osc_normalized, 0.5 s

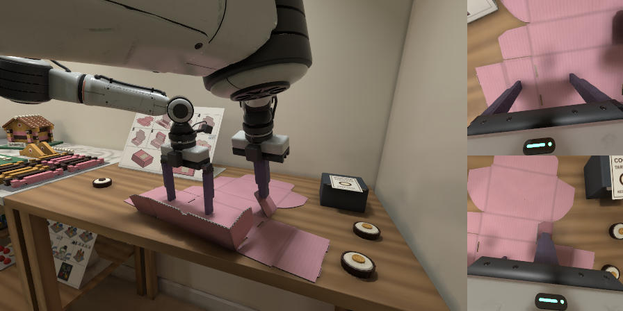R 708 -152 63, 32 0 -95, 1 -100 0, 0. L 615 30 16, 11 0 -99, 1 -100 0, 128. Base. Camera 181 -379 301, 83 51 -24, 53 -84 4

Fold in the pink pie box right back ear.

[-0.006, 0.129, -0.227, 0.004, -0.055, -0.002, 1.00, 0.000, 0.000, 0.000, 0.000, 0.000, 0.000, -1.00, 0.000, 0.000, 0.000]
